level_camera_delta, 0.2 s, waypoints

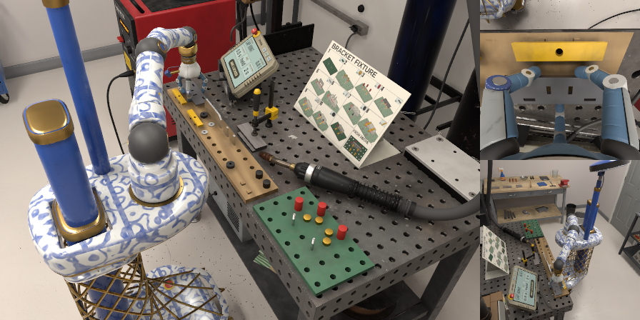R -198 997 1541, -1 100 -1, 6 1 100, 68, tips 0 -42 146, 33 15 145, -42 24 146. Base. Camera 1031, 0 66 75, 100 0 0

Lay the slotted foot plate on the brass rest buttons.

R500479499500499501476t500517496i479495495m526485494 B500500500
